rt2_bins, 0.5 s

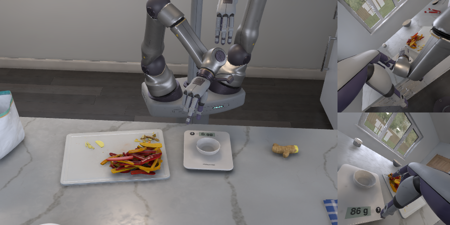R 528 -184 101, 29 -29 -91, 64 -65 41, 68, tips 16 -8 137, 28 111 138, 5 42 109, -11 30 88. L 321 -16 325, 0 0 -100, -92 39 0, 106, tips 17 12 136, 28 -115 137, 6 -116 138, -18 -116 134. Camera 1771 -613 979, -81 22 -55, 25 97 2

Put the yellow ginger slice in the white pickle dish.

0 127 122 130 129 128 127 116 128 138 129 127 121 128 128 126 123 128 128 128 128 128 128 128 128 128 0 128 128 128 128 128 128 128 128 128 128 128 128
